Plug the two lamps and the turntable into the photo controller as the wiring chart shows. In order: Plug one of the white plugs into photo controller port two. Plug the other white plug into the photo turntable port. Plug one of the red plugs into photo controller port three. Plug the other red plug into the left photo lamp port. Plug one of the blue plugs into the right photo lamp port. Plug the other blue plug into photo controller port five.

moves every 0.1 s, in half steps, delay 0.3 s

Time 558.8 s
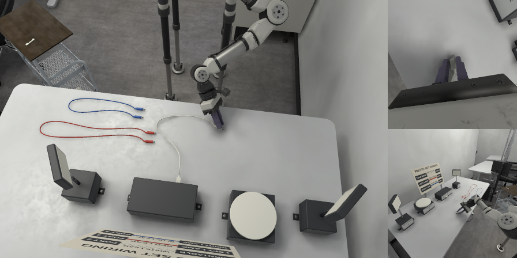C563 R527768388538571441463453420018e576700474

R497506499533500486500e473492446
R497504499533500486500
R499502498531500486500
R499502498520500492500
hold
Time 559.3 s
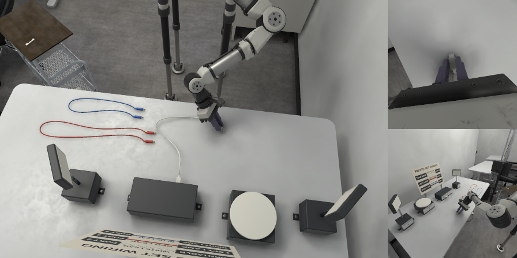C563 R527770388548580463459484410017e570697459

hold
R500500500500500500491
R500500500500500500491
R500500500500500500491
hold
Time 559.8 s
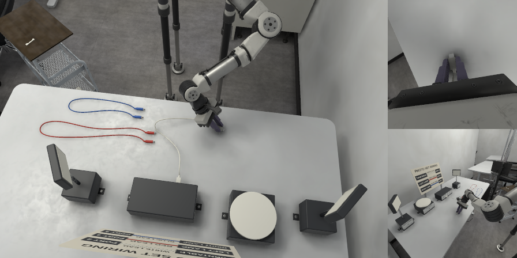C563 R527771387553581476458501409017e566696453

hold
hold
R503476491500504500500
R509450481500508500500e513466496
R517442467500520500500e523450499
